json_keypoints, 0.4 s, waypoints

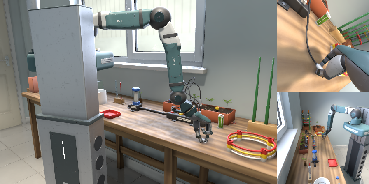R 177 -532 16, -24 -16 -96, 55 -83 0, 4, tips 16 33 125, 16 59 125, 6 44 72. Base. Camera -791 -603 459, 90 37 -22, 37 -93 -2
{"arm": {"points": [206.1, -513.0, 130.8, 171.0, -522.1, 15.8, 184.0, -541.8, 15.8], "thumb": [16.0, 32.7, 124.7], "index": [15.7, 58.9, 125.4], "middle": [6.2, 43.7, 72.3]}, "base": [0.0, 0.0, 0.000]}

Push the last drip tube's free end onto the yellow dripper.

{"arm": {"points": [218.0, -488.6, 119.8, 170.9, -522.7, 14.3, 186.0, -537.1, 14.3], "thumb": [15.8, 34.8, 124.3], "index": [15.6, 57.1, 125.3], "middle": [6.1, 43.7, 73.6]}, "base": [0.1, 0.0, 0.000]}
